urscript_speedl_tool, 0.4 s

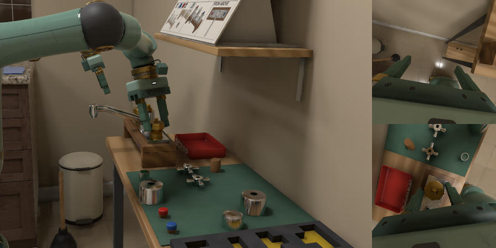R -65 285 1063, 25 94 -22, -65 0 -76, 56. L -278 266 1476, 33 94 10, 29 0 -96, 110. Base. Camera 385, 1 25 97, 100 -4 0

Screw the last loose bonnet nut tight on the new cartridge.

speedl(in_tool([0.000, 0.001, 0.000, 0.74, 0.00, -2.05]), a=5) # right
rq_move(126) # right
speedl(in_tool([0.000, 0.000, 0.000, 0.00, 0.00, 0.00]), a=5) # left
rq_move(0) # left
set_base([0.000, 0.000, 0.000])
